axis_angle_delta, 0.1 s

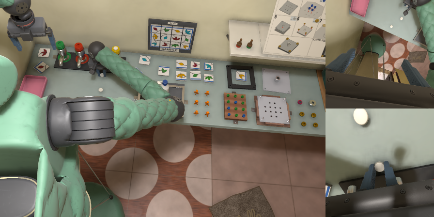R 684 -208 818, 0 0 -100, 17 98 0, 20. L 443 -37 1347, 0 0 -100, 0 -100 0, 110. Camera -303 -366 2200, 47 -10 -88, -11 -99 6

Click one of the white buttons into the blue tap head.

right position: 0.0 -0.1 0.6; rotation: -0.32 -0.94 0.11 0.1; gripper: 1.0
left position: 0.0 0.0 0.0
